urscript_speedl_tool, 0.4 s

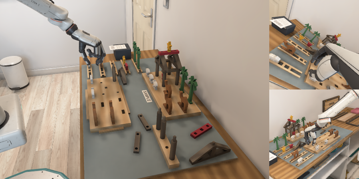R -237 502 1064, 1 100 -5, 98 -1 18, 27, tips 21 42 177, 33 91 178, 9 91 178, -14 57 94, -31 55 85. Base. Camera 630, -1 54 84, 100 1 0

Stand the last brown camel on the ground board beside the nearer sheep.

speedl(in_tool([0.226, 0.069, -0.070, 0.00, -0.18, -0.06]), a=5)
rq_move(203)
set_thumb([0.000, 0.000, 0.000])
set_index([0.000, 0.000, 0.000])
set_middle([0.000, 0.000, 0.000])
set_ring([0.000, 0.000, 0.000])
set_little([0.000, 0.000, 0.000])
set_base([0.000, 0.000, 0.000])
